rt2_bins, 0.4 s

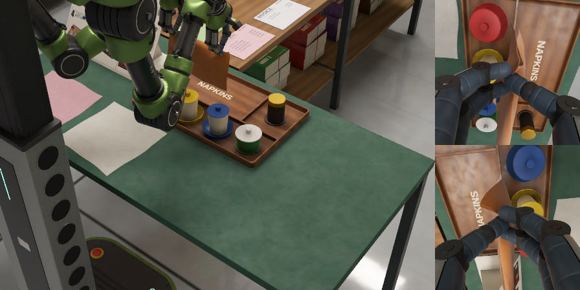R 532 -135 1045, -2 0 -100, -100 1 2, 0, tips 0 -7 144, 12 0 146, -12 -2 145. L 533 39 1046, -1 0 -100, 100 -2 -2, 0, tips 0 6 140, 12 -5 142, -12 -3 145. Base. Camera -773 -1144 2168, 58 45 -67, 61 -79 -1

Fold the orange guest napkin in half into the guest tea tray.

0 140 128 97 128 128 128 255 128 128 128 128 128 128 128 128 128 139 129 96 128 128 128 255 128 128 128 128 128 128 128 128 128 128 128 128
